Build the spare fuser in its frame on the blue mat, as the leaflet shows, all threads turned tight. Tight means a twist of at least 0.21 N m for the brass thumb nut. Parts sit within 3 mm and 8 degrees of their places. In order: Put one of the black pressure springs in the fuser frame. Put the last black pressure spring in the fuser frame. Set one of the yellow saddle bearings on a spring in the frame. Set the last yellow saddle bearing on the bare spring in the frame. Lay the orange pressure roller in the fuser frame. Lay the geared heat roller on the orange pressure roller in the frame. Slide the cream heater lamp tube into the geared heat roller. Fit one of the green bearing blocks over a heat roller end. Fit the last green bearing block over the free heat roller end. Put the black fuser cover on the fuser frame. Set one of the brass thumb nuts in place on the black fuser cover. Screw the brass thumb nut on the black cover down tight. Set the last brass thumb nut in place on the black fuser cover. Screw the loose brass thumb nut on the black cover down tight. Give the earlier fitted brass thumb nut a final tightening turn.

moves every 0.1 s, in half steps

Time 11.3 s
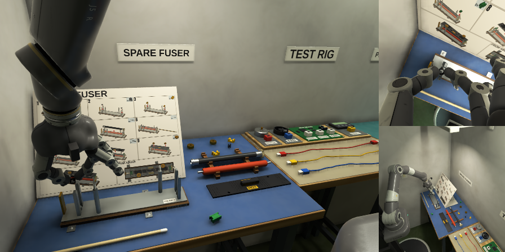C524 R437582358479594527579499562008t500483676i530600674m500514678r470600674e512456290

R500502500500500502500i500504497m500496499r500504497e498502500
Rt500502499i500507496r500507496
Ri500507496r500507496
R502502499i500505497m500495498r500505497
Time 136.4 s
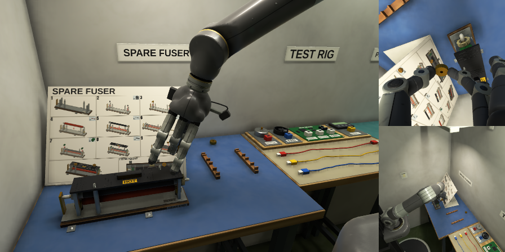C524 R493576388471595508476501403022t500476675i530599675m500521678r470595676e593459356

R452492435
R469504457
R484518480t500506498m500490497
R496518493m500491497r500499500
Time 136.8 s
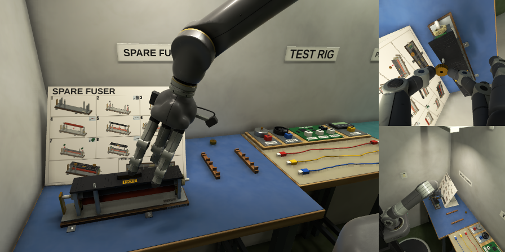C524 R486577377471596508476501403022t500476675i530599675m500521678r470595676e586456354

Rt500503499i500500499m500495498r500501500
Ri500503498m500496499r500506497
R500498500i500504497r500509496
Rt500503499i500506497r500508496
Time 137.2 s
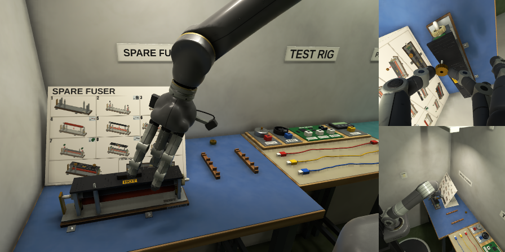C524 R486578377471595507476500403023t500475675i530601673m500522678r470599674e586457355

R500502500i500505497r500506497
R499504498500500502500
R498508500m500494498r500503498
R500510500
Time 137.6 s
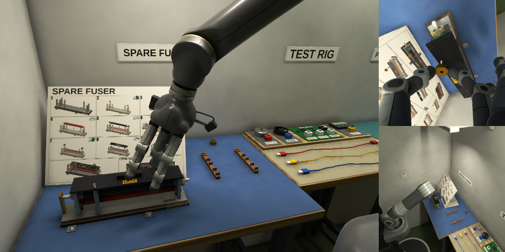C524 R485579377470595507476500403023t500475675i530606671m500522678r470605671e586457355

R500510500
R500510500
R500510500e500510508
R502508500
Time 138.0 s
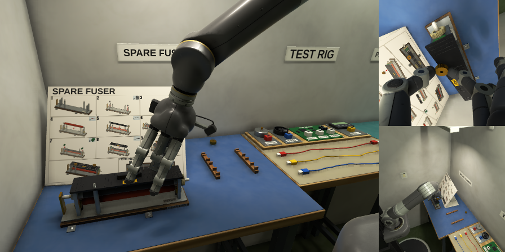C524 R485581377470595507476500403023t500475675i530606670m500522678r470607670e585459356

hold
R500500500i500501499
hold
Rm500495499
Rt500501500m500498500
R500498500t500499500i500499501m500501500
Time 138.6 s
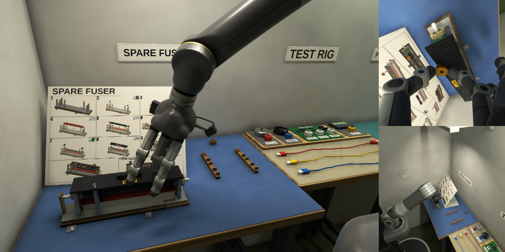C524 R485582377470595507476500403024t500475675i530607670m500522678r470607670e585459357

R500496500t500498500m500501500
Rt500497500m500503500
R500490500500498498500t500496500m500504500
R500478500499494496500t500497500i500502499m500504500r500502499
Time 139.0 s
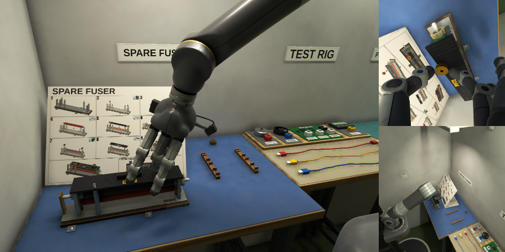C524 R485581377471595507477500403029t500472676i530606671m500525678r470607670e585459356

R498476500498488493500i500510493r500510494
R498484501499482489500t500499500i500514490r500513491
R498492501499484489500t500499500i500513490r500512491
Ri500509493r500505495
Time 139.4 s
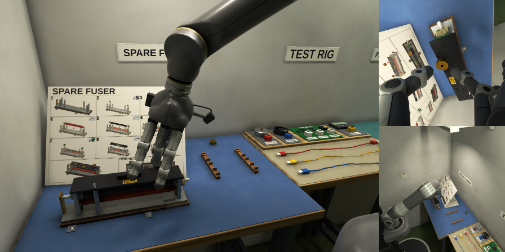C524 R485577377477597503488500401034t500470676i530618662m500528679r470618663e585459357

Ri500506496r500505496
Rr500505496
Rr500503497
Rt500496502i500498501m500504501r500499500
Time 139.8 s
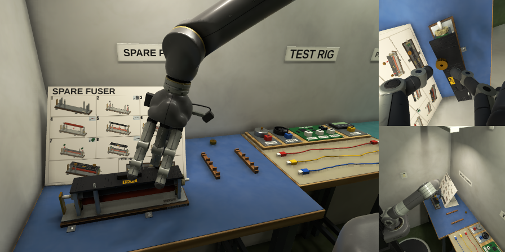C524 R485577377477597503488500401034t500470676i530624657m500528679r470622659e584460357

Rt500483505i500490508m500520504r500490507
Rt500462506i500478515m500539504r500480513
Rt500448500i500472517m500553499r500474515
Rt500455496i500476513r500478512
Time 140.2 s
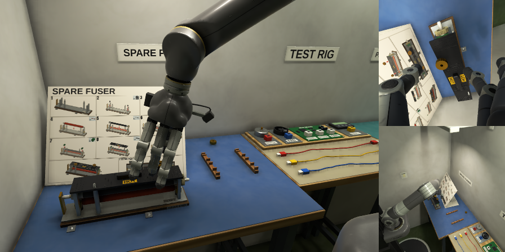C524 R485577377477597503488500401104t500438682i530604671m500565683r470603672e584460357

Rt500472495m500523496
Rt500486496m500511497
Rt500491497
Rt500496498i500498500m500502499r500499500
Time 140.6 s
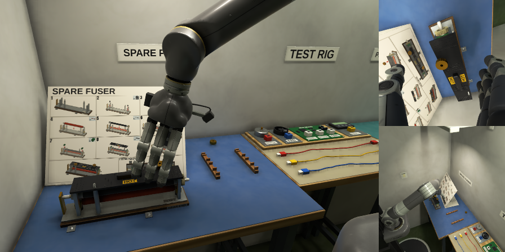C524 R485577377477597503488500401152t500410677i530591678m500590679r470590678e584460357

Rt500506499i500490500m500492499r500491500
R500500502500498498500t500511500i500488500m500489500r500488500
R500500502500496498500t500510500i500488500m500490500r500489500
R500500500499496498500t500508499i500489499m500490499r500489499
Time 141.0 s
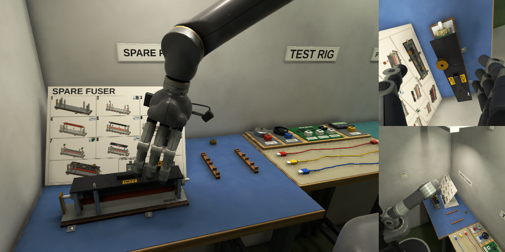C524 R485577377478598503489500401138t500418677i530578678m500579679r470578679e584460357

R500500500499496498500t500507499i500489499m500490499r500489499
Rt500507499i500488500m500490499r500489500
R500500500500498498500t500507499i500487500m500488500r500488500
R500498500500496498500t500507499i500487500m500487500r500487500
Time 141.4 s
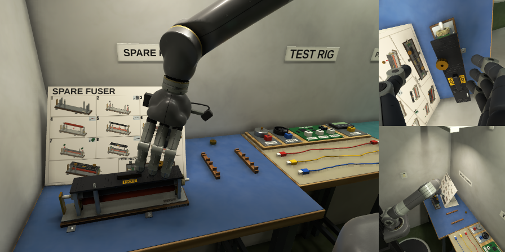C524 R485577377479598502492500400116t500427676i530563678m500566678r470565678e583460357

R500498500500496498500t500508500i500487500m500487500r500488500
R500500500500496498500t500509500i500487500m500488500r500488500
Rt500510500i500488500m500488500r500488500
R500500500499498498500t500511500i500488500m500488500r500488500
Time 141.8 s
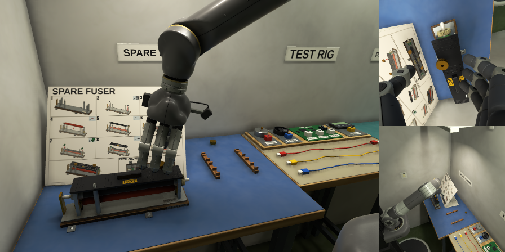C524 R485577377481598501494500400091t500436676i530547678m500550678r470549678e583460357

R500500500499496496500t500511500i500488500m500488500r500488500
R498500500499494496500t500511500i500488500m500488500r500488500
R498498500501492496500t500511500i500488500m500488500r500488500
R500498500501492496500t500512500i500495500m500489500r500490500
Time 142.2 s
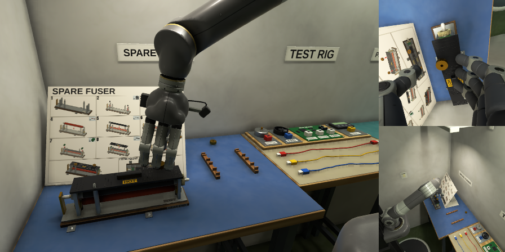C524 R485577377484599500499500400065t500448676i530533678m500536678r470535678e581461358

R500498500500494494500t500512500i500496500m500495500r500495500
R500500500500494494500t500512500i500498500m500496500r500497500
R498500500501492496500t500512500
R500500502501492496500t500504500i500500501m500499500
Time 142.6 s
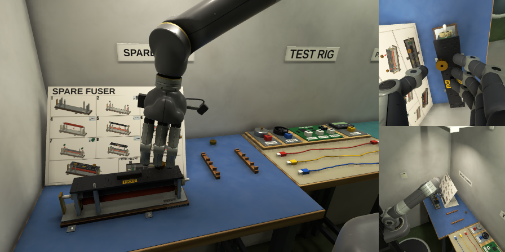C524 R485576377487599499504500400045t500461676i530529678m500529678r470529678e579461358

R500498502501494496500t500502499i500497500m500497500r500498500
R500498500500494494500t500504500i500499500m500499500r500499500
R500498498500494494500t500505500
R498500500501492496500m500501500r500501500
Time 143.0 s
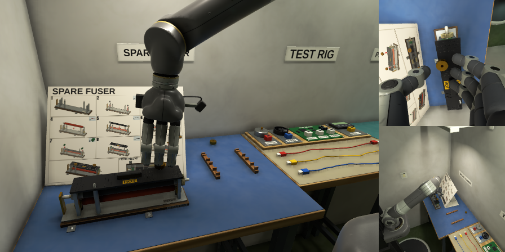C524 R485576377492600499509500400039t500466676i530528678m500528678r470528678e576462358

R498506501502488492500t500501500m500501500r500499500
R498516500503480486500t500503499i500496499m500497499r500497499
R496524499503482488500t500508500i500492500m500492500r500492500
R498528500501490494500t500511500i500490500m500490500r500490500
